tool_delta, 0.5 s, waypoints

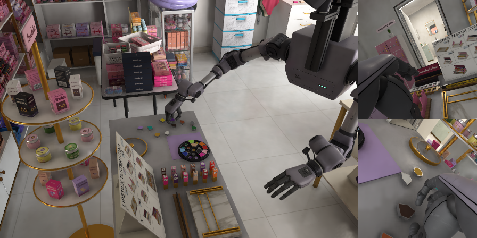R -31 1079 1483, 0 100 0, -80 0 -59, 18, tips 16 24 108, 23 70 110, 5 43 74, -11 40 66, -27 38 59. L 368 880 790, -54 84 -4, 73 49 47, 96, tips 15 12 123, 26 -105 124, 5 -106 125, -16 -106 122, -40 -102 103. Base. Camera 1102, 0 58 81, 100 0 0

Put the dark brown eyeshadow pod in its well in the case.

R515515521501501500499t500500500i500499500m500500500r500500499l500500500 B500500500
